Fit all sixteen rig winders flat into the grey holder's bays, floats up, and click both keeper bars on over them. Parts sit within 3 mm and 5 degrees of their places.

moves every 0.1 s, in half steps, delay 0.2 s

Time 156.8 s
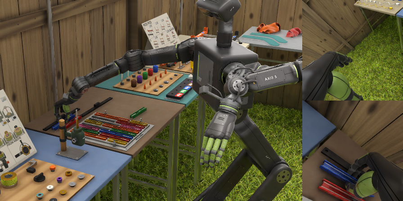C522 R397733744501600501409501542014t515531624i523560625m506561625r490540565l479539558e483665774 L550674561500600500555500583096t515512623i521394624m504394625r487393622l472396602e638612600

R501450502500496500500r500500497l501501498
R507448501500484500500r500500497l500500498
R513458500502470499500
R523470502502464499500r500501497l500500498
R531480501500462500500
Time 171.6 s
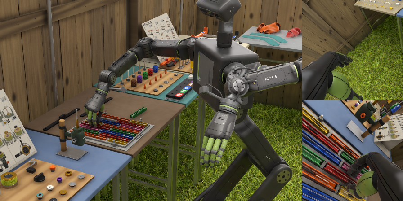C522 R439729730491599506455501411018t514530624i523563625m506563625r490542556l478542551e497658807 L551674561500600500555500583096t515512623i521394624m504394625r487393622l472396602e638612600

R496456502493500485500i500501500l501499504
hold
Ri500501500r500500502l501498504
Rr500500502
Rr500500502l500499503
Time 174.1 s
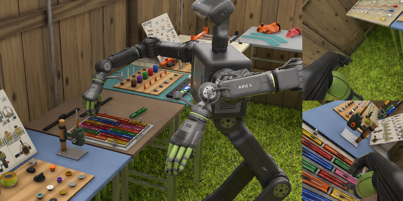C522 R438717730500600501455501411020t514529624i523564625m506564625r490541566l478539559e504656800 L523674547500600500566500575096t515512623i521394624m504394625r487393622l472396602e615612574

R505498502500494500500 B508512486
R505498502500494500500 B508512486
R505498502 B508511487
R505498502500496500500 B508510488
R504498500500496500500 B506509490
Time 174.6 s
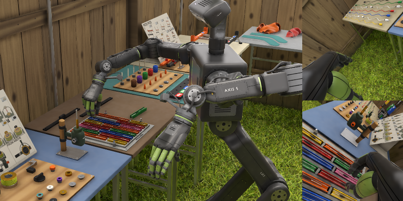C522 R438718730500600501456501410020t514529624i523564625m506564625r490541566l478539559e507656796 L512674543500600500570500571096t515512623i521394624m504394625r487393622l472396602e605612565

R503500501500496500500 B505508491
R503498503500496500500 B505507492
R505498502 B505506493
R503500503500498500500 B503505494
B502504496
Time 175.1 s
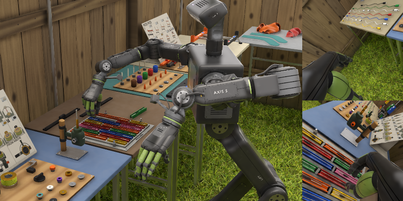C522 R438717731500600501455501411020t514529624i523564625m506564625r490541566l478539559e508656793 L503674540500600500573500569096t515512623i521394624m504394625r487393622l472396602e598612558

R503498501 B502502497
hold
hold
hold
hold
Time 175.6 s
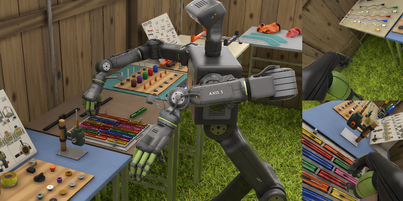C522 R438718731500600501455501411020t514529624i523564625m506564625r490541566l478539559e509656793 L500674539500600500574500568096t515512623i521394624m504394625r487393622l472396602e595612556

hold
R507500506500516500500t501496500i500504500m500504500
R512500512500530500500
R523500520500536500500
R533500529500536500500
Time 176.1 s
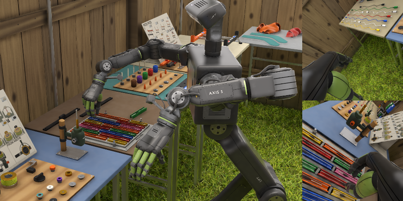C522 R438718731500600501451501413022t515529624i523565625m506565625r490541566l478539559e510656793 L500674539500600500574500568096t515512623i521394624m504394625r487393622l472396602e595612556

R542502538498536501500
R549504543498536501500
R552506546500536500500
R553506548500536500500
R553506548499536498500
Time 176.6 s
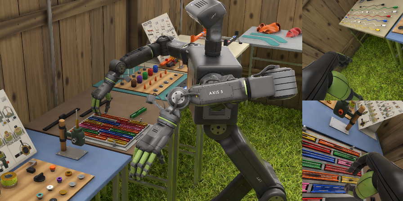C522 R448719739500600501424500434028t515526624i523568625m506568625r490541566l478539559e523653801 L500674540500600500574500568096t515512623i521394624m504394625r487393622l472396602e595612556

R553506548499536498500
R551506547500536500500
R551506547500536500500
R552506546499536498500
R552506546499536498500
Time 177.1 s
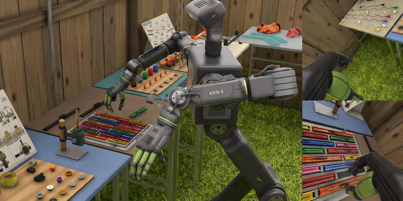C522 R462720752500600501407500464028t515526624i523568625m506568625r490541566l478539559e542649807 L500673540500600500574500568096t515512623i521394624m504394625r487393622l472396602e595612556

R551504547500536500500
R551502547502536499500
R551500547501536497500
R550500545499536498500e556484496
R543500540500536500500e548492495
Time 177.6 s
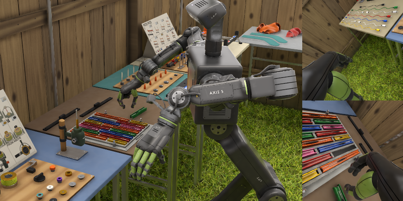C522 R477722765500600501400500497028t515526624i523568625m506568625r490541566l478539559e558643808 L500673540500600500574500568096t515512623i521394624m504394625r487393622l472396602e595612556

R532502531500534500500
R522510523499534498500
R513516514499536498500
R504520505500536500500
R501522502502534499500
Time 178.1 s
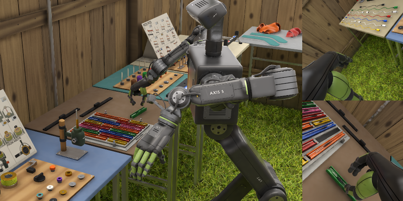C522 R487722775501600500405500530028t515526624i523568625m506568625r490541566l478539559e568641807 L501673540500600500574500568096t515512623i521394624m504394625r487393622l472396602e595612556

R497514499501522497500
hold
R498500501500500500500
hold
hold
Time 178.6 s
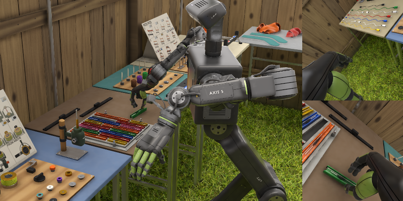C522 R488726775501600500414501552028t515526624i523568625m506568625r490541566l478539559e561644808 L500673540500600500574500568096t515512623i521394624m504394625r487393622l472396602e595612556

hold
hold
R497500499
R497500497
hold
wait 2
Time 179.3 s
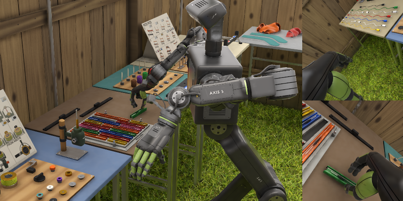C522 R488727775501600501414501551028t515526624i523568625m506568625r490541566l478539559e561644808 L501673540500600500574500568096t515512623i521394624m504394625r487393622l472396602e595612556

R498516501500502500500
R498532501498504501500
R500532500
R498520501
R500510500
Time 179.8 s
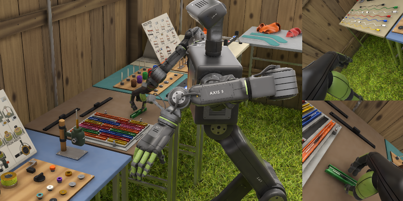C522 R488731775501600500415501553028t515526624i523568625m506568625r490541566l478539559e559645808 L501673540500600500574500568096t515512623i521394624m504394625r487393622l472396602e595612556

hold
hold
hold
R497500499t500506500i500496500m500495500
hold
R498500501i500495500m500495500
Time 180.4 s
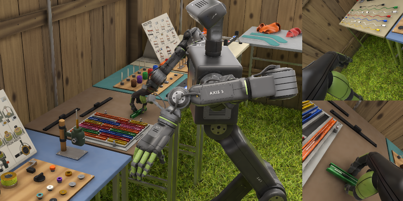C522 R488733775500600500415501553027t515526624i523568625m506568625r490541566l478539559e557645808 L501673540500600500574500568096t515512623i521394624m504394625r487393622l472396602e595612556

Rt500504500i500495500m500495500
Rt500504500i500495500m500495500
Rt500499500i500495500m500500499
Rt500504499i500499500m500498499
Rt500509497i499498499m500496498r500500499l501500499
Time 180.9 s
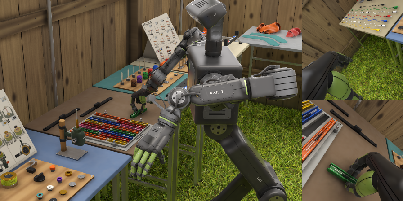C522 R488733775500600500415500553015t515531625i524561626m507561626r490541566l478539559e557645808 L501673540500600500574500568096t515512623i521394624m504394625r487393622l472396602e595612556

Rt501514496i499497498m499494498r500500497l501500497
Ri499495498
R498486501m499494498r500500497l501500497
R498462501t501511497r500500497l501501497
R497448499502492499500
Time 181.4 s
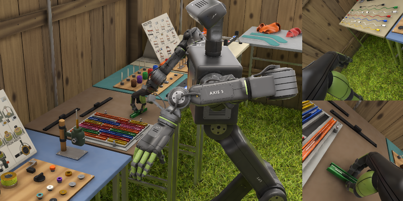C522 R488733775501600500415501553014t515533624i523562625m506561625r490540563l479539557e557645808 L500673540500600500574500568096t515512623i521394624m504394625r487393622l472396602e595612556

R494454496502476499500r500500497l500500498
R487466491503466501500l500500498
R479476488503464501500r500501497
R469486486502464499500
R461494483502464499500t500511497l500501499
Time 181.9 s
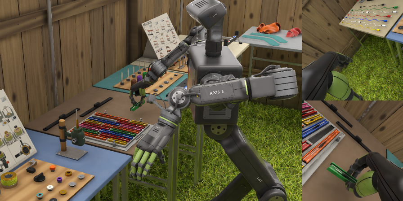C522 R486722774500600502407500536014t515532624i523561625m506561625r491540559l479540553e564642807 L501673540500600500574500568096t515512623i521394624m504394625r487393622l472396602e595612556

R459500479502464499500r499501499
R459500477503464501500
R459498477503464501500
R459500479503464501500m500494497r500501499l500501499
R459500479503464501500
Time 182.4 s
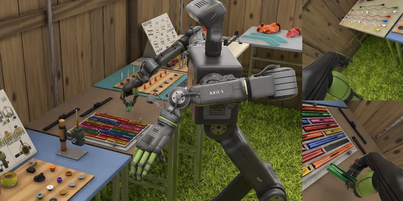C522 R476721769500600504400500503014t515532624i523561625m506561625r490542557l479541552e559643808 L500673540500600500574500568096t515512623i521394624m504394625r487393622l472396602e595612556

R459498479503464501500
R459498479503464501500
R458498480503464501500
R459500479503464501500
R459498479503464501500
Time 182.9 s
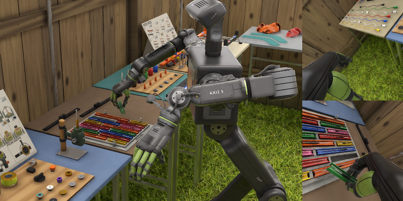C522 R465721763498600506405500469014t515532624i523561625m506561625r490543556l478542551e549646808 L500673540500600500574500568096t515512623i521394624m504394625r487393622l472396602e595612556

R459498479503462503500
R459498479502462504500
R459500479502464504500e454506491
R460500481503464501500
R463498482503464501500
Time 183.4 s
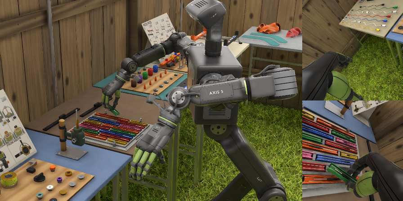C522 R454721757495600506421500438014t515532624i523561625m506561625r490543556l478542551e538651806 L500673540500600500574500568096t515512623i521394624m504394625r487393622l472396602e595612556

R470500483501464502500
R479502488502464504500
R486504493503464503500
R492510497502472504500
R497522499501486502500
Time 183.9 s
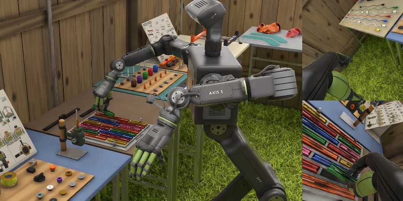C522 R445722753491599505446500416014t515532624i523561625m506561625r490543556l478542551e527653803 L500674540500600500574500568096t515512623i521394624m504394625r487393622l472396602e595612556

R501522502500496500500
R502510499
R502502499
hold
hold
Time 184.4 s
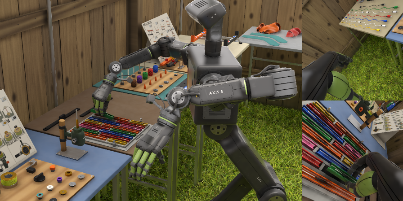C522 R445726753490599505455500411014t515532624i523561625m506561625r490543556l478542551e524655801 L500673540500600500574500568096t515512623i521394624m504394625r487393622l472396602e595612556

hold
hold
R501498502
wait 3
R503500497502494499500
R505502496502488499500
R503506497503490501500
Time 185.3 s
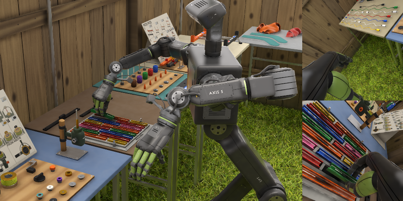C522 R445726753490599505455500411014t515532624i523561625m506561625r490543556l478542551e524655801 L500674540500600500574500568096t515512623i521394624m504394625r487393622l472396602e595612556

R502510499
R504512498500500500500
R504512500
R504512500
R505508497
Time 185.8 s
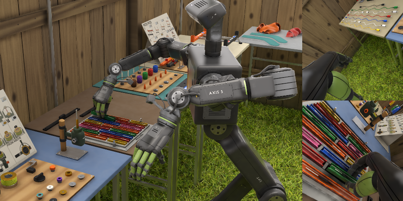C522 R446728752490599506460501408014t515532624i523561625m506561625r490543556l478542551e523656801 L500674540500600500574500568096t515512623i521394624m504394625r487393622l472396602e595612556

hold
R504500498
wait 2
Rt501506498i500497499m500497499
Rt501500500i501500500m500499500
Rt500498500i500502500m500502500
Rt500498500i500503500m500503500
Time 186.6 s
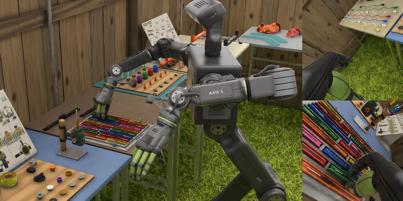C522 R446730752490599506460501408014t515532624i523561625m506561625r490543556l478542551e523657801 L500674540500600500574500568096t515512623i521394624m504394625r487393622l472396602e595612556

hold
R501498502i500501500
R501488502
R501470502
R485458507498500496500r500499502l500499501
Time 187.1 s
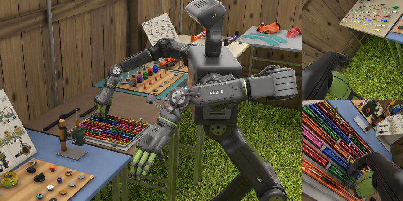C522 R447730751490599506460501408019t514530624i524564625m506564625r490543556l478542551e523657801 L500674540500600500574500568096t515512623i521394624m504394625r487393622l472396602e595612556

R459460517496500491500r500499504l500499503
R440464523493500485500r500497505l501497504
R437466525492500484500r500499506l501499505
R451472518495500489500m500501500e449494471
R477486508r500501503l500500503
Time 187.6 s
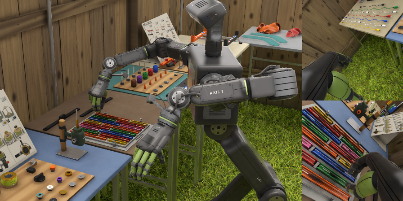C522 R440721755496600503460501408020t514529624i524564625m506564625r490541560l478540554e518656798 L500673540500600500574500568096t515512623i521394624m504394625r487393622l472396602e595612556

R497496503500500500500r500500502
Rr500500502l500500502
R503498501
R500498500
R500498500500502500500t501496500i500504500m500504500
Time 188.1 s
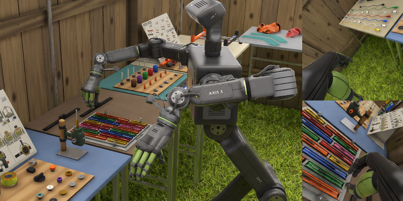C522 R433718757501600500460500408020t514529624i524564625m506565625r490541565l479539558e511655794 L500674540500600500574500568096t515512623i521394624m504394625r487393622l472396602e595612556

R500498504500516500500
R500500509500530500500
R501500517500534500500
R503502525500536500500
R500502533499536503500
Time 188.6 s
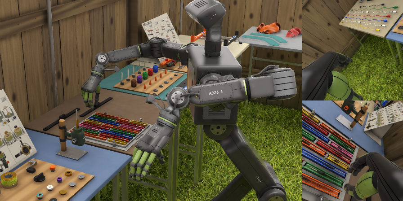C522 R433718758501600500450501413027t515526624i524568625m506568625r490541566l478539559e513655796 L500674540500600500574500568096t515512623i521394624m504394625r487393622l472396602e595612556

R500504538499536503500
R501504539500536500500
R501506539500536500500
R499504540500536500500
R499504540500536500500
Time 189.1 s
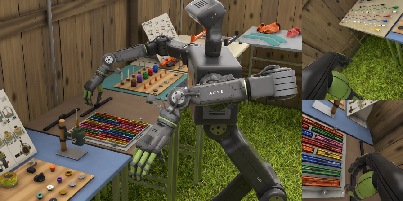C522 R433719767501600500424500435028t515526624i524568625m506569625r490541566l478539559e521653800 L500673540500600500574500568096t515512623i521394624m504394625r487393622l472396602e595612556

R499504540500536500500
R501504539500536500500
R501504539500536500500
R499506540500536500500
R499506540500536500500
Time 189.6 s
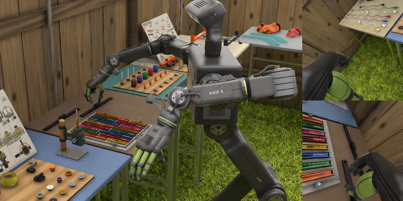C522 R433721778501600500407501464028t515526624i524568625m506569625r490541566l478539559e526652802 L500673540500600500574500568096t515512623i521394624m504394625r487393622l472396602e595612556

R499504540500536500500e503490503
R500504538500536500500
R499502536500536500500
R500502533502536499500
R499500527500536500500
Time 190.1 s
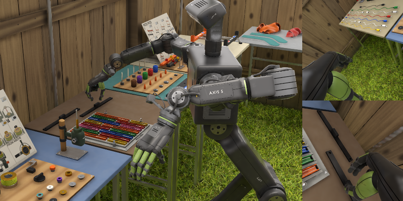C522 R432722789500600499400500498028t515526624i524568625m506569625r490541566l478539559e528651803 L500673540500600500574500568096t515512623i521394624m504394625r487393622l472396602e595612556

R499502518500536500500
R501506511500536500500
R500514504500536500500
R500518500500534500500
R499512498500522500500
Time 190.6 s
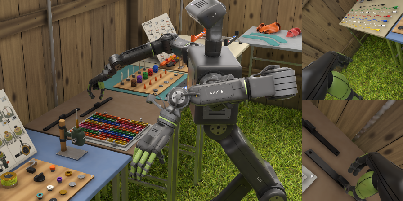C522 R432723795500600500405500531028t515526624i524568625m506569625r490541566l478539559e527651803 L500673540500600500574500568096t515512623i521394624m504394625r487393622l472396602e595612556

hold
hold
hold
R502518499
R502536499501500497500
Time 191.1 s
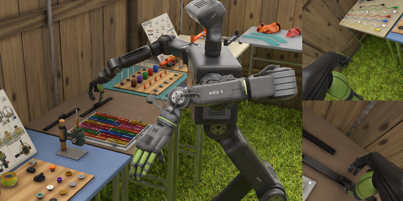C522 R432726795500600500411500546028t515526624i524568625m506569625r490541566l478539559e525652802 L500673540500600500574500568096t515512623i521394624m504394625r487393622l472396602e595612556

R500534500
R500522500
hold
hold
hold
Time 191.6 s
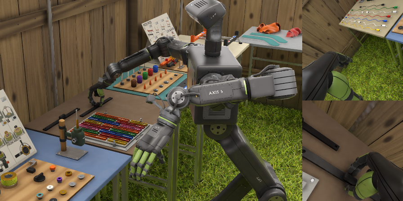C522 R432733795502600500411501546028t515526624i524568625m506569625r490541566l478539559e523655801 L500674540500600500574500568096t515512623i521394624m504394625r487393622l472396602e595612556

Rt500506500i500496500m500495500
R500500500
Ri500496500m500495500
Rt500504500i500496500m500495500
Rt500504500i500496500m500495500
Rt500504500i500495500m500495500
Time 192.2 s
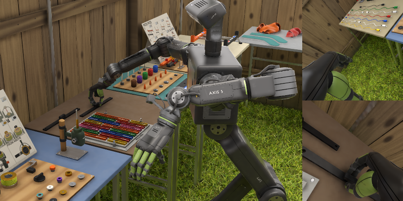C522 R432733795501600500411501546018t515531624i524564625m506564625r490541566l478539559e523655801 L500673540500600500574500568096t515512623i521394624m504394625r487393622l472396602e595612556

Rt499502500i500495500m500499500
Rt500499500i500497500
Rt500509497i499497499m500496498r500500499
Rt502518494i499494497m500492496r500500497l500500497
Rt502523491i498491496m499489495l501500497
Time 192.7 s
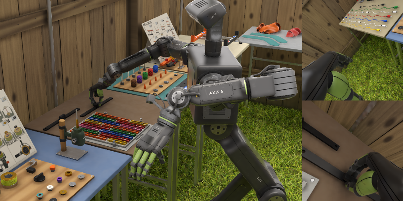C522 R432733795501600500411501546012t515532625i524559626m506560626r490541566l478539559e523655801 L500673540500600500574500568096t515512623i521394624m504394625r487393622l472396602e595612556

Rt502521492r500500497
R500484500r500500497l501501498
R500460500m500489495l501501498
R500448496r500500497l500500498
R502452486500498500500l500500498
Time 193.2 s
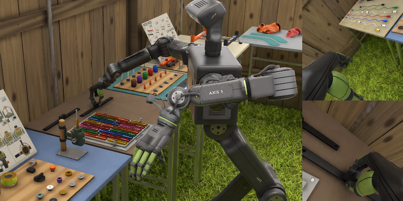C522 R432732795502600500411501546009t515535624i523559625m505559625r490541562l479540556e523654801 L500674540500600500574500568096t515512623i521394624m504394625r487393622l472396602e595612556

R502464471r500501497l500500498
R500472453500498500500
R500482434r500501498l500501498e484490494
R500490419e475494489
R500496410r499501498
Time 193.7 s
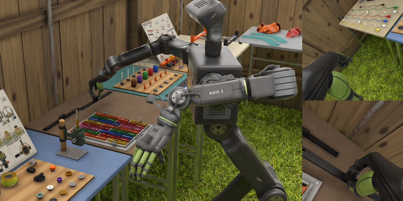C522 R433721789501600500411501545009t515535624i523559625m506560625r490541558l479540553e524652802 L500673540500600500574500568096t515512623i521394624m504394625r487393622l472396602e595612556

R502500409500498500500
R502498409
R502500409499498498500
R501500407
R501498407
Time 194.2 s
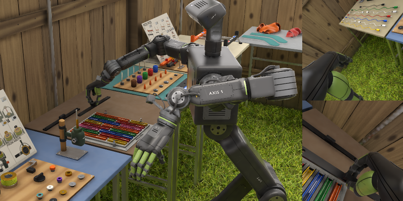C522 R433720766501600501410500544009t515535624i523559625m506560625r490542556l478541551e516652798 L500674540500600500574500568096t515512623i521394624m504394625r487393622l472396602e595613556

R503498417e455504466
R503496430500498500500e461500468
R502494446e471498476
R502496466
R501504484
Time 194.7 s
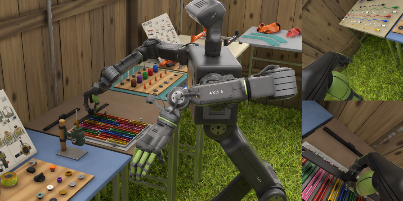C522 R433720743501600501410501543009t515535624i523559625m506560625r490542556l478541551e504654789 L500673539500600500574500568096t515512623i521394624m504394625r487393622l472396602e595612556

R502518495
R500522500
R501510502
hold
hold
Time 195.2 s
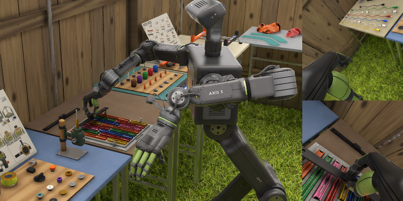C522 R433723737501600501410501543009t515535624i523559625m506560625r490542556l478541551e501656786 L500674540500600500574500568096t515512623i521394624m504394625r487393622l472396602e595612556

hold
R499502503
R499506503503500501500t503519493m499488494r500501500l500501500
R501508502
R501508502
R500504504
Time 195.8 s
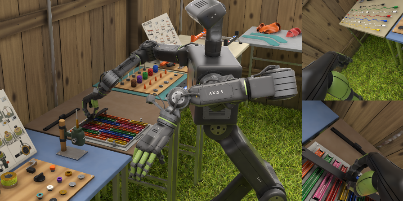C522 R432724738501600502410500543009t515535624i523559625m506559625r490542556l478541551e501657786 L500674539500600500574500568096t515512623i521394624m504394625r487393622l472396602e595612556

R500502504
R503500503
R504500500
R504500498
R501500497
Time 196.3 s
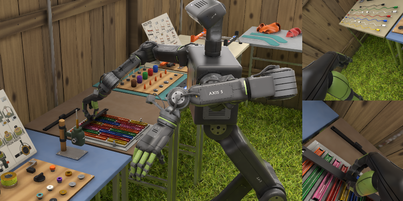C522 R432725738501600502410500543009t515535624i523559625m506559625r490543556l478542551e501657786 L500674539500600500574500568096t515512623i521394624m504394625r487393622l472396602e595612556

R499502498
R498502501
R501502502
R505504502
R503506503
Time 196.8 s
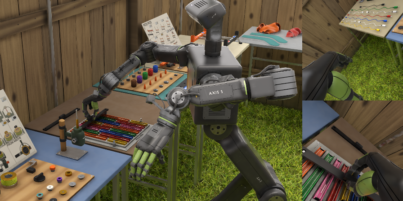C522 R432726738501600502410500543009t515535624i523559625m506559625r490543556l478542551e501657785 L500674540500600500574500568096t515512623i521394624m504394625r487393622l472396602e595612556

R499506503
hold
hold
hold
R501500502
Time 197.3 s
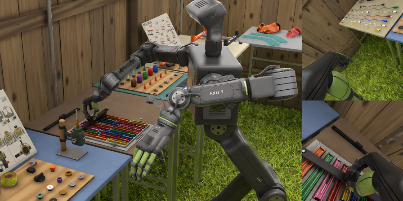C522 R433726738501600502410500543009t516535624i523559625m506559625r490543556l478542551e501658785 L500674539500600500574500568096t515512623i521394624m504394625r487393622l472396602e595612556

R499496503
R499494503
R499496503500498500500
hold
R501502502
R501502502
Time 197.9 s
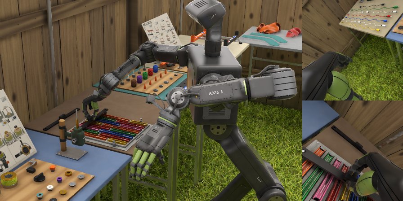C522 R432726738501600502409500542009t515535624i523559625m506559625r490543556l478542551e501658786 L500674540500600500574500568096t515512623i521394624m504394625r487393622l472396602e595612556

R499502503
R501500502
R502502499
hold
R501504502
